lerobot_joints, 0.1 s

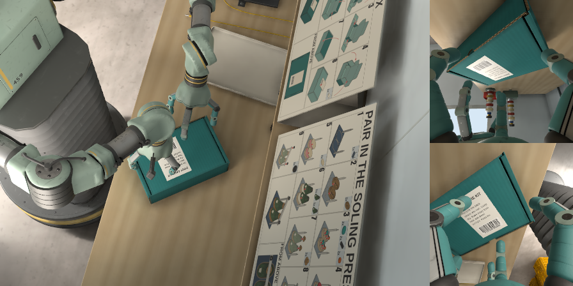R joints 102 6 -108 88 -105 94 52, 480 15 138, -4 -9 -100, -100 3 3, 101, tips 0 -58 146, 48 28 147, -55 30 146. L joints 75 50 -75 111 -115 81 84, 503 149 141, 16 -46 -87, 68 69 -23, 113, tips 0 72 143, 64 -35 143, -43 -24 146. Torso joints 338. Base. Camera 842 -336 1593, -16 31 -94, 84 54 4
{"right_j1.pos": 101.8, "right_j2.pos": 5.8, "right_j3.pos": -108.3, "right_j4.pos": 88.1, "right_j5.pos": -104.8, "right_j6.pos": 94.3, "right_j7.pos": 51.8, "right_grip.pos": 71, "right_thumb_x.pos": 0.0, "right_thumb_y.pos": -58.1, "right_thumb_z.pos": 146.4, "right_index_x.pos": 47.6, "right_index_y.pos": 27.6, "right_index_z.pos": 146.8, "right_middle_x.pos": -54.6, "right_middle_y.pos": 29.8, "right_middle_z.pos": 146.2, "left_j1.pos": 75.1, "left_j2.pos": 49.7, "left_j3.pos": -75.1, "left_j4.pos": 110.6, "left_j5.pos": -115.3, "left_j6.pos": 80.5, "left_j7.pos": 83.8, "left_grip.pos": 80, "left_thumb_x.pos": 0.0, "left_thumb_y.pos": 71.6, "left_thumb_z.pos": 143.4, "left_index_x.pos": 63.8, "left_index_y.pos": -35.4, "left_index_z.pos": 142.7, "left_middle_x.pos": -42.5, "left_middle_y.pos": -24.2, "left_middle_z.pos": 146.4, "t1.pos": 338.3, "forward.pos": 0.0, "left.pos": 0.0, "turn_left.pos": 0.0}

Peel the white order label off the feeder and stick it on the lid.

{"right_j1.pos": 104.7, "right_j2.pos": 21.3, "right_j3.pos": -106.1, "right_j4.pos": 100.6, "right_j5.pos": -104.4, "right_j6.pos": 91.3, "right_j7.pos": 50.5, "right_grip.pos": 68, "right_thumb_x.pos": 0.0, "right_thumb_y.pos": -57.0, "right_thumb_z.pos": 146.7, "right_index_x.pos": 48.1, "right_index_y.pos": 27.7, "right_index_z.pos": 146.7, "right_middle_x.pos": -48.4, "right_middle_y.pos": 28.0, "right_middle_z.pos": 147.0, "left_j1.pos": 86.5, "left_j2.pos": 53.1, "left_j3.pos": -80.3, "left_j4.pos": 118.0, "left_j5.pos": -118.6, "left_j6.pos": 96.5, "left_j7.pos": 83.9, "left_grip.pos": 48, "left_thumb_x.pos": 0.0, "left_thumb_y.pos": 56.6, "left_thumb_z.pos": 146.4, "left_index_x.pos": 50.8, "left_index_y.pos": -29.4, "left_index_z.pos": 146.7, "left_middle_x.pos": -45.5, "left_middle_y.pos": -26.2, "left_middle_z.pos": 146.3, "t1.pos": 338.4, "forward.pos": 0.0, "left.pos": -0.1, "turn_left.pos": 0.0}
